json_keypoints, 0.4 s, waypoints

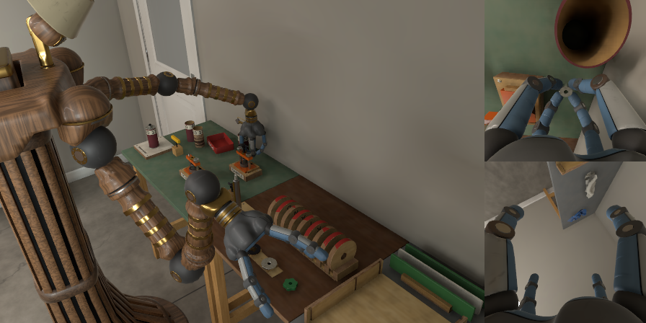R 369 -834 430, 37 -73 -57, 39 -44 81, 195, tips 0 -110 179, 109 0 179, 0 109 179, -109 0 179. L 875 312 50, 0 0 -100, 51 86 0, 23, tips 0 23 178, 21 0 179, 0 -20 179, -22 0 178. Base. Camera 14 -1404 1131, 36 78 -51, 89 -46 -7
{"right": {"points": [325.5, -745.6, 498.8, 327.3, -786.5, 342.9, 411.3, -880.8, 517.4], "thumb": [0.0, -109.6, 178.9], "index": [109.4, 0.0, 179.0], "middle": [0.0, 109.4, 179.0], "ring": [-109.4, 0.0, 179.0]}, "left": {"points": [874.6, 311.5, 170.0, 885.8, 330.2, 50.0, 863.8, 293.3, 49.9], "thumb": [0.0, 22.6, 177.9], "index": [20.5, -0.2, 178.6], "middle": [-0.4, -20.0, 178.5], "ring": [-21.9, 0.4, 178.5]}, "base": [0.0, 0.0, 0.000]}

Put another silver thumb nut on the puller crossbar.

{"right": {"points": [325.6, -745.6, 498.6, 327.4, -786.6, 342.7, 411.4, -880.8, 517.3]}, "left": {"points": [865.3, 313.7, 228.0, 869.1, 327.1, 107.9, 860.8, 300.0, 108.0], "thumb": [0.0, 16.2, 174.7], "index": [9.5, -0.2, 173.3], "middle": [-0.2, -8.3, 172.6], "ring": [-10.5, 0.1, 172.6]}, "base": [0.0, 0.1, 0.000]}
